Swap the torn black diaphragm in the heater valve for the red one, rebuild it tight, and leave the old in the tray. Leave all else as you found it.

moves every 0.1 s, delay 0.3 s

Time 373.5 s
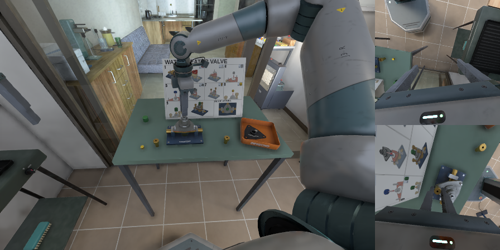C543 R499596368500600500519500402023e578505344 L384564310500600500407500462128e352510232

R501499499500475500510
R501499499500451500509
R501499499500430500500
R501500500501422500500e505521509
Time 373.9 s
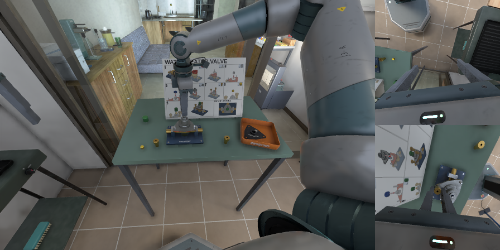C543 R499596368500600500522500402029e578506344 L384564310500600500407500462128e352510232

R501500500501419500500
R501499500501417500500
R500499499500417500500e503519508
R501499499500417500500
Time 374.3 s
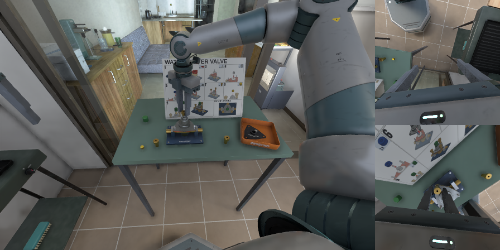C543 R499596368500600500584500446032e580512347 L384564310500600500407500462128e352510232

R501499499500418500500
R501499499500420500500e501518507
R501499499500421500500
R500500499500421500500e500514505
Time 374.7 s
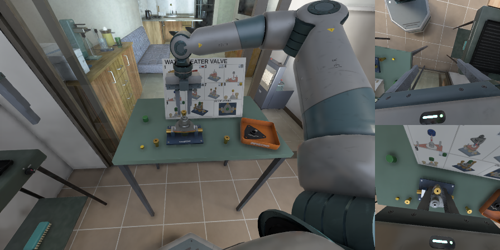C543 R499596368500600500595500531032e582517349 L384564310500600500407500462128e352510232

R501500500500421500500
R501500500500421500500
R501499499500421500500
R501499499500421500500e499514505
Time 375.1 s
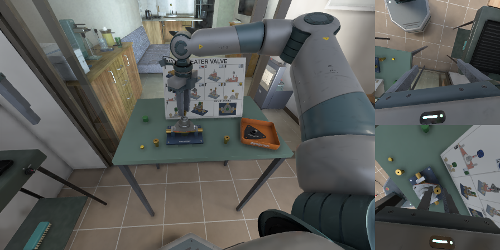C543 R499596368500600500540500592032e582522351 L384564310500600500407500462128e352510232

R501499499500421500500
R500499499500421500500
R500499499500421500500e499512504
R501499499500421500500
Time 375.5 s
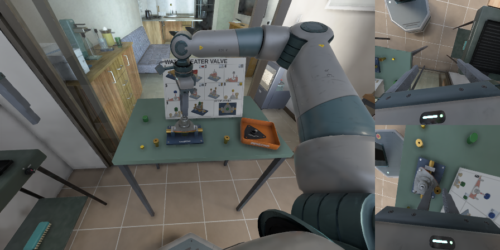C543 R499596368500600500457500590032e583527352 L384564310500600500407500462128e352510232

R501499499500421500500
R501500499500421500500e498511503
R500500499500421500500
R500499500501421500500
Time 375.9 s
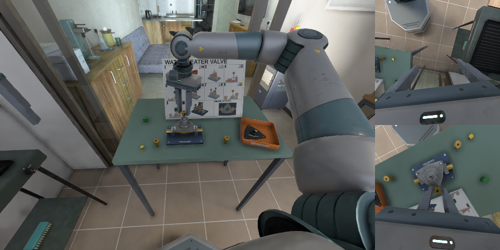C543 R499596368500600500404500528032e583531353 L384564310500600500407500462128e352510232

R500499500501435500500
R501499499500478500500e498502501
R501499499500523500468
R501499499500557500500
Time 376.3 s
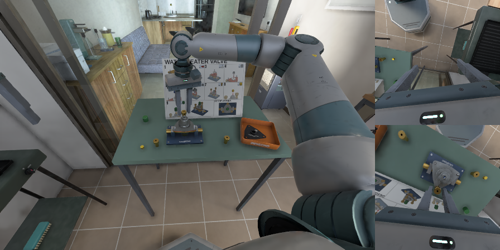C543 R499596368500600500414500448032e583534354 L384564310500600500407500462128e352510232

R501499499500573500500e498490498
R501499499500578500500
R501499499500579500500
R501499499500580500500e498489498
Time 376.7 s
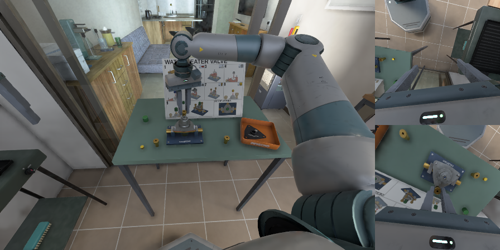C543 R499596368500600500402500482022e583532354 L384564310500600500407500462128e352510232

R501499499500580500500
R501499499500580500500e497487497
R501499499500580500500
R501499499500580500500
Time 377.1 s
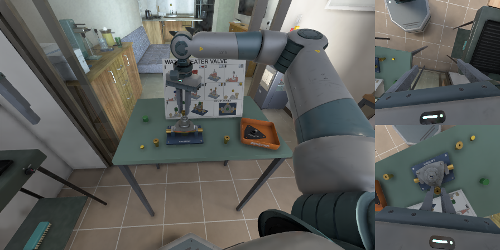C543 R499596368500600500422500563022e583529353 L384564310500600500407500462128e352510232

R501499499500580500500e497488497
R501499499500580500500
R501499499500580500500e497485496
R501499499500580500500
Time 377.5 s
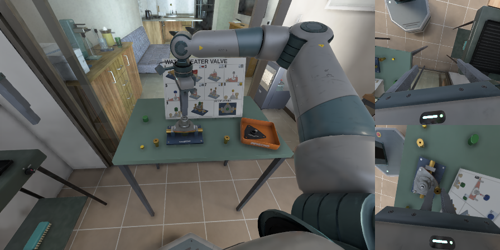C543 R499596368500600500496500600022e583525352 L384564310500600500407500462128e352510232

R501499499500580500500
R501499499500580501500e496485495
R501499499500580501500
R501499499500580501500
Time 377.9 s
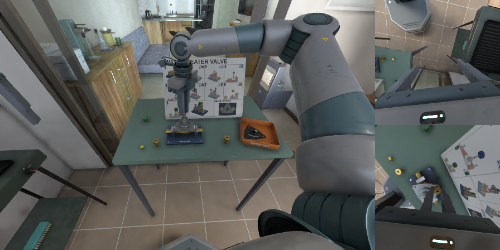C543 R499596368500600500573500568022e582520350 L384564310500600500407500462128e352510232

R501499499500580500500e494483494
R501499499500580500500
R501500499500580500500
R501500499500580500500
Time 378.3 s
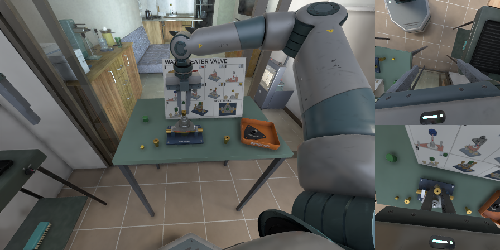C543 R499596368500600500599500490022e581515348 L384564310500600500407500462128e352510232

R501500499500581500500e492481493
R501500499500576500500
R501499499500556500500
hold
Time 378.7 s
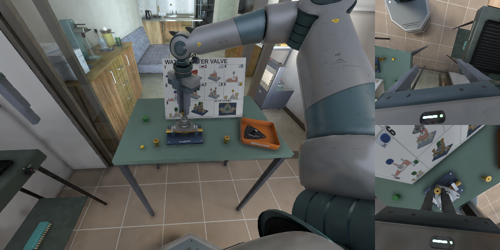C543 R499596368500600500557500418022e579510346 L384564310500600500407500462128e352510232

hold
hold
hold
hold
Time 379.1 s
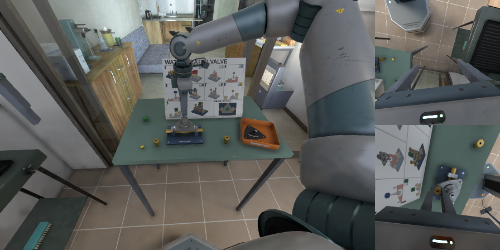C543 R499596368500600500513500401022e578506345 L384564310500600500407500462128e352510232

R501499499500476500510
R501499499500452500500
R501500500500432500500e505518508
R501500500500424500500
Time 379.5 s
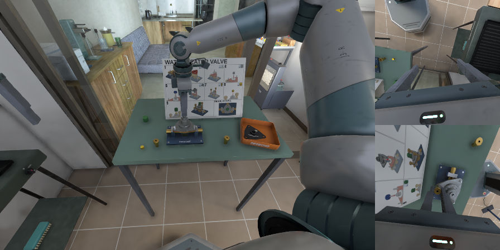C543 R499596368500600500515500401032e578506345 L384564310500600500407500462128e352510232

R501500500500422501500
R501499499500421500500
R501499499500420500500e504520508
R501499499501420500500
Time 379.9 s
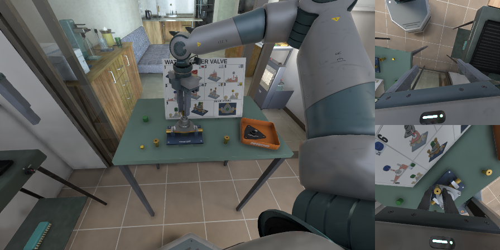C543 R499596368500600500579500439032e580512347 L384564310500600500407500462128e352510232

R501499499500420500500e502516506
R500499499500420501500
R500499499500420500500
R500500499500420500500e501516506
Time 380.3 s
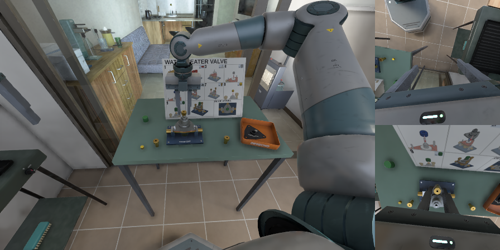C543 R499596368500600500598500519032e581517349 L384564310500600500407500462128e352510232

R501500500500420500500
R501500500500420500500
R501499499500420500500e501513504
R501499499500419500500
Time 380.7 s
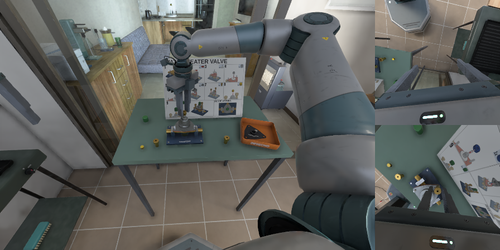C543 R499596368500600500550500587032e582522351 L384564310500600500407500462128e352510232

R501499499500419500500
R501499499500420500500e499513504
R501500499500420500500
R501499500500420500500
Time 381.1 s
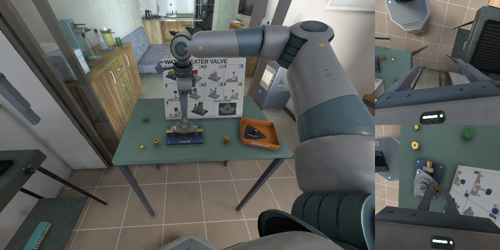C543 R499596368500600500466500594032e583526352 L384564310500600500407500462128e352510232

R500499499500420500500e498512504
R500499499500420500500
R500499499500420500500
R501500499500422500500e498511503
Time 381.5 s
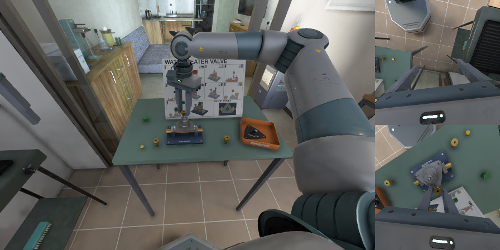C543 R499596368500600500407500536032e583530353 L384564310500600500407500462128e352510232

R501499500501436500500
R501499499501451500500
R501499499501464500500
R501499499500471500500
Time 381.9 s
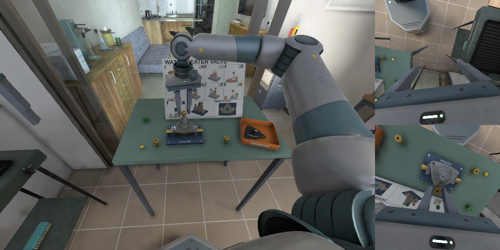C543 R499596368500600500410500456032e583534354 L384564310500600500407500462128e352510232

R501500499500473500500
R501499499500475500500
R501499499500481500500
hold
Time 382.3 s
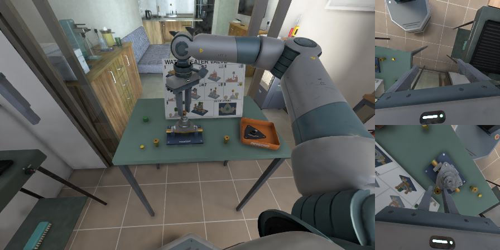C543 R499596368500600500432500427032e583535354 L384564310500600500407500462128e352510232

hold
hold
hold
hold
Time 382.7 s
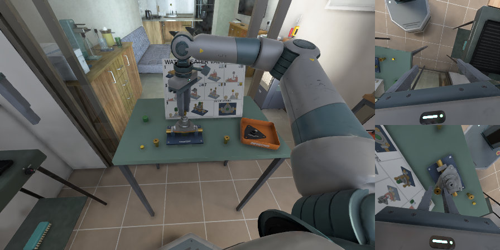C543 R499596368500600500445500416032e583536354 L384564310500600500407500462128e352510232

hold
hold
R500499499
R499499499
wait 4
R501500499500512500468e498497500
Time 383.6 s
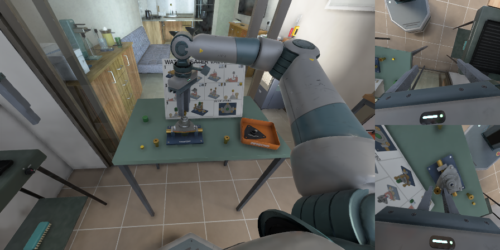C543 R499596368500600500445500416032e583536354 L384564310500600500407500462128e352510232

R501500499500525500500
R501499499500539500500
R501499499500548500500
R501499499500552500500e498493499
R501499499500554500500
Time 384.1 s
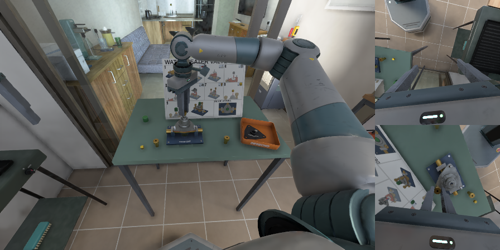C543 R499596368500600500434500425022e583535354 L384564310500600500407500462128e352510232

R501499499500555500500
R500499499500554500500
R501499499500490500500e498502501
hold
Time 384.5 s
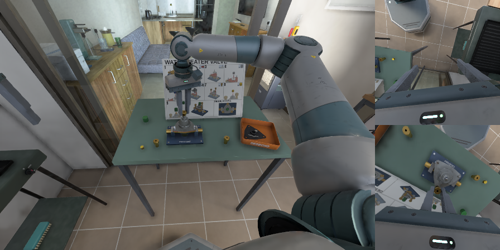C543 R499597368500600500404500471022e583533354 L384564310500600500407500462128e352510232

hold
hold
hold
R501499499500509500500
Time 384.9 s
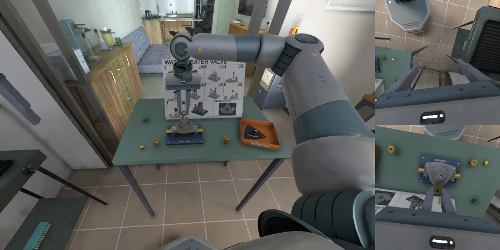C543 R499597368500600500402500481022e583533354 L384564310500600500407500462128e352510232

R501499499500521500500
R501499499500532500500
R501498499500534500500
R501498499500527500500
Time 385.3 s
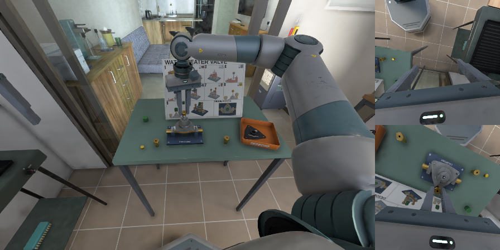C543 R499597368500600500404500474022e583533354 L384564310500600500407500462128e352510232

hold
hold
hold
hold
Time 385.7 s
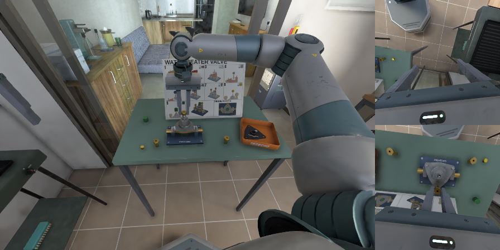C543 R499597368500600500400500505022e583532354 L384564310500600500407500462128e352510232

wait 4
R501497499
hold
hold
R501497499500501500510
hold
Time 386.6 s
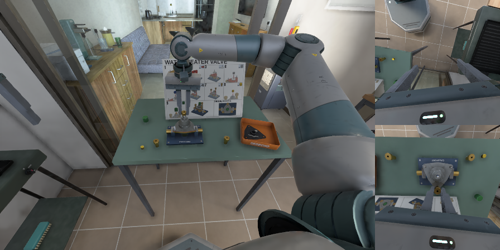C543 R499597368500600500400500508022e583532353 L384564310500600500407500462128e352510232

hold
hold
R501496499
R501487499
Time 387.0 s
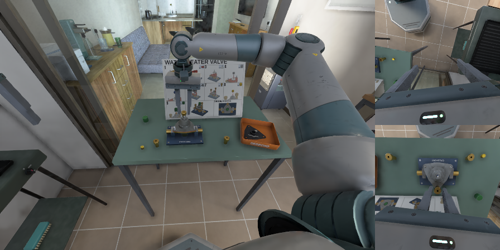C543 R499596368500600500400500509032e583532354 L384564310500600500407500462128e352510232

R499479497
R495473493e493483497
R486477485500500501505
R475486475
R466499465
